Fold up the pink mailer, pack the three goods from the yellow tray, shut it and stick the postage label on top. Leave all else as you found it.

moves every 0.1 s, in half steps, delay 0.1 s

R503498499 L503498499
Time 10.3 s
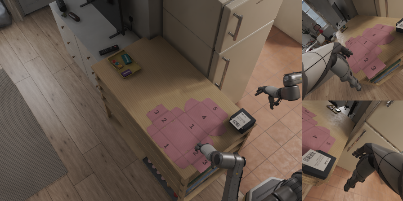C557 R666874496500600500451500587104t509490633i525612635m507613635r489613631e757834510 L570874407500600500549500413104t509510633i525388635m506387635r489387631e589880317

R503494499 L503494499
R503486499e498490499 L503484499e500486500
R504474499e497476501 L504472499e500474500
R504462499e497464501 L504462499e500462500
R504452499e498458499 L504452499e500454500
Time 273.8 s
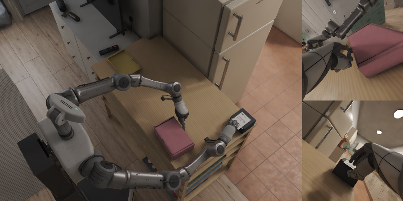C557 R620908471545568557543427554023t515531634i526571635m507570635r489544571e517883378 L540918486498598483448514584000t527415602i532382631m505457571r489460563e449842512

R513498513t500509498i500495499m500495499r500500499
R509496510500500500500t500500501i500500501m500500501r501500500
R508496507t500503500i500499500m500499500r500500499
Rt499495501m500503501r500500501
R496496501
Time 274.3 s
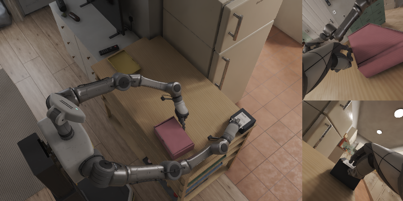C557 R625908474545568558542427553018t516534634i525570635m507568635r490543571e518878390 L540918486498598483448514584000t527415602i532382631m505457571r489460563e449842512

hold
hold
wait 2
R491496497
hold
hold
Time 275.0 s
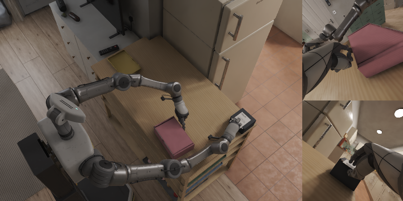C557 R625908475545568557543427553021t516532634i526570635m507570635r489544571e518878390 L540918486498598483448514584000t527415602i532382631m505457571r489460563e449842512

R492494499
hold
hold
Rt500502500i500498500m500496500
Rt501504500i500496500m500495500
Rm500495500
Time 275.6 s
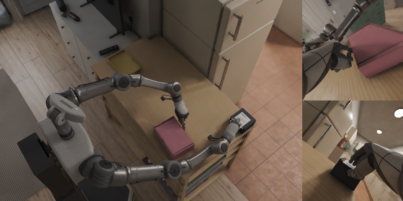C557 R625908474545568557543427553021t516532634i526569635m507569635r489544571e518878389 L540918486498598483448514584000t527415602i532382631m505457571r489460563e449842512

Rt501503500i500496500m500495500
Rt500503500i500496500m500495500
Rm500495500
Rt500503501i500496501m500495500
Rt501504500i500496500m500500499
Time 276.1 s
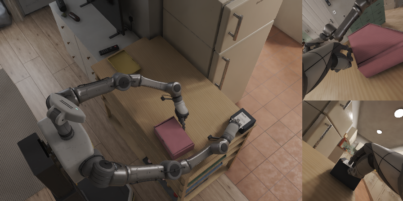C557 R625908474545568557543427553010t516536634i526563635m507562636r489544571e518878389 L540918486498598483448514584000t527415602i532382631m505457571r489460563e449842512

Rt501505500i500495500m500500499
Rt500501499i500494499
Rt501509497i499496498m499494498r500500499
Rt501511496i499496498r500500497
Rt501510498i499498499
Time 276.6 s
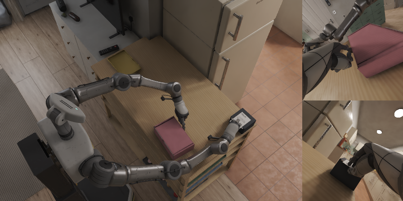C557 R625908474545568557543427553006t516537635i526558636m507561635r489544571e518878389 L540918486498598483448514584000t527415602i532382631m505457571r489460563e449842512

Rt501509498r500500497
Rt500507498i499497499r500501498
Rt500507498
Rt500507498
R494498500t501508498i499496499m500494498r500500499
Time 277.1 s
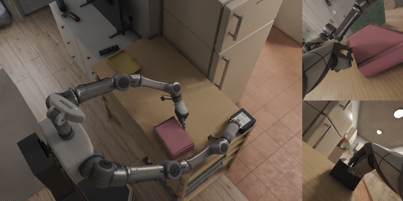C557 R625908474546568558542427553004t517539634i525559635m506560635r489544567e518878389 L540918486498598483448514584000t527415602i532382631m505457571r489460563e449843512

R492492499t501509497
R492486499t501510497i499495498m500493497r500500498
R489482496t500510497i499494497m500493497
R485474495t500510497i499493497r500501498
R484464492t500510497i499493498
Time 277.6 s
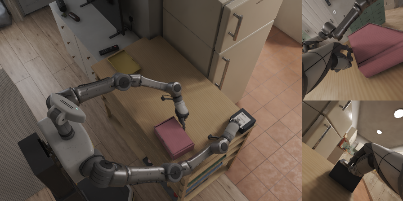C557 R624905474545568557543427553000t517543633i525557634m507557634r489545565e519878386 L540918486498598483448514584000t527415602i532382631m505457571r489460563e449842512

R485456493t500511496i499494498m499495498r500501498
R486454491t500512496i498493498m499494498
R486448491t500514495i498493497m499493497r500500498
R484446492t500515495i498492497
R482444492t500517493i498491496m500493496
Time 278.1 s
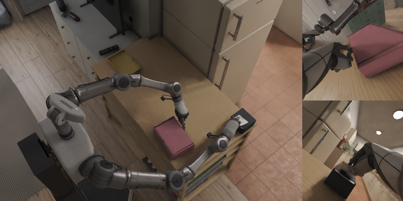C557 R621893472545568557543427553000t517544633i525556635m506556635r489546563e521877374 L540918486498598483448514584000t527415602i532382631m505457571r489460563e449842512

R480444489t500518493m500492496r500501499
R484456490t500518493i498490496r500501498
Rt500518493
R496494501t500518493
Rt500518493
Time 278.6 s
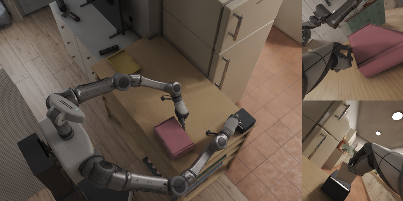C557 R618884470545568557543427553000t518544634i526555635m508556635r489546560e524871365 L540918486498598483448514584000t527415602i532382631m505457571r489460563e449842512

Rt500518493
Rt500518493
Rt500518493
R500496500t500518493
Rt500518493
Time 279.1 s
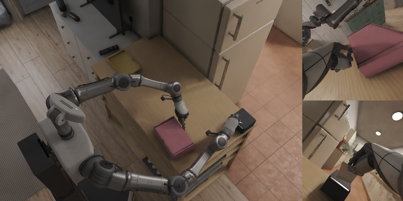C557 R619884470545568557543427553000t518544634i526555635m508556635r489546560e524871365 L540918486498598483448514584000t527415602i532382631m505457571r489460563e449842512

Rt500518493
Rt500518493
Rt500518493
R491496497500498500500t500518493 L494494500
R469496479504490499500t500518493 L493484508
R445494458508480501500t500518493 L490470516
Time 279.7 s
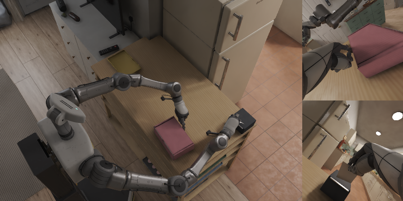C557 R618884470545568558542427554000t518544634i526555635m508556635r489546560e524871365 L540917486498598483448514584000t527415602i532382631m505457571r489460563e449842512

R423492440512472502500t500518493 L485462518
R411492432514468503500t500518493i497491497 L480458521502498501500
R407492431514466503500t500518493 L476460519504494501500
R407492432514464503500t500518493i497491496 L473464516506494502500
R405492432514464503500t500518493e470502426 L467468510508492503500
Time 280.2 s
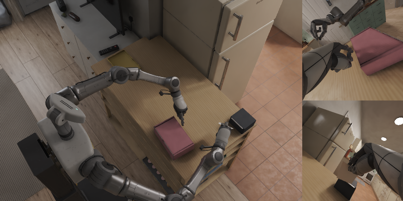C557 R598882455529562573530422555000t517544634i525555635m508555635r489546560e519873341 L537908491498599484446512583000t527415602i532382631m505457571r489460563e446832519

R407494431513464505500t500518493e469502435 L462470506508492503500
R408494435513462505500t500518493e475494443 L459470503508490503500
R407494443512460502500t499518493e480488453 L457472502509490505500
R409498458511460504500t499518493e488492473 L455476502509488505500
R410502478509456503500t499518493 L450478498511486504500
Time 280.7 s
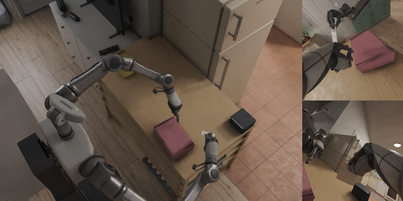C557 R572880438501553585513416552000t518544634i525556635m508555635r489546560e510872321 L528901493497600492439504579000t527415602i532382631m505457571r489460563e438815527

R412506504506450502500t499518493 L449478495511486504500
R414508530504446501500t499518493 L448478497511488506500
R415514551501442503500t499518493 L450478498511488506500
R417514563499442502500t499518493 L452480498513488506500
R427512560498448499500t499518493 L457482496511488506500
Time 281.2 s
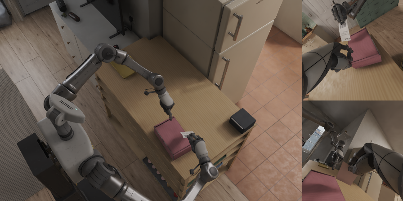C557 R548882441462548579492413549000t518544634i525556635m508555635r489546560e514871328 L514895493493600502429494570000t527415602i532382631m505457571r489460563e431797529

R439508549498458499500t499518493 L463484496508490503500
R456504536500470500500t499518493 L473488497506494502500
R471504522500480500500t499518493m498492496 L482490498
R483502511500490500500t498518493 L490494499502498501500
R492498506500496500500t498518492
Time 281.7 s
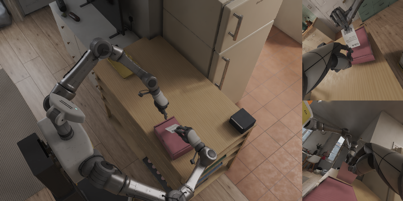C557 R533885452437548561476413543000t518544634i525556635m507555635r489546560e521872346 L506892492490599508424487564000t527415602i532382631m505457571r489460563e428786526

Rt498518492
Rt498518492
Rt498518492
Rt498518493i499491496m500493497
Rt498518493
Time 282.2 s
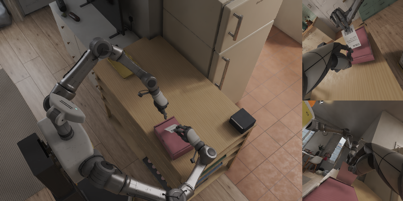C557 R532885452436548560475413543000t518544633i525556635m506555635r489546560e521872348 L506892492490599509424487563000t527415602i532382631m505457571r489460563e428785526

Rt497518493
Rt497518493i498493497m499492496 L498498499
R497500501t497518492 L500498500
Rt497518493
Rt497518493 L498500499
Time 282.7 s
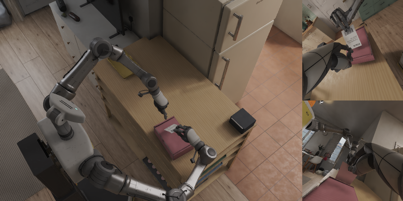C557 R532885452436548560475413543000t518544634i526555635m506555635r489546560e521872348 L506892492490599508424487563000t527415602i532382631m505457571r489460563e428785525

Rt497517493i498492497
Rt497517493
R496502499t497517493 L497498497
R496512501t497517493 L501500492502500501500
R497520501498498499500t496518493 L502502488
